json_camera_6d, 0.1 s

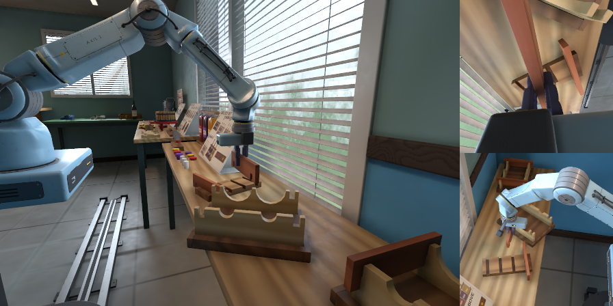R 39 25 703, 0 98 21, -95 6 -31, 11. Camera 1025, 0 -98 -21
{"arm": {"position": [0.039, 0.025, 0.703], "rotation": [0.312, 0.203, -0.928, -0.950, 0.062, -0.306], "gripper": 0.011}}

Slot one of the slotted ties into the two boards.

{"arm": {"position": [0.069, 0.030, 0.660], "rotation": [0.186, 0.209, -0.960, -0.982, 0.036, -0.183], "gripper": 0.000}}
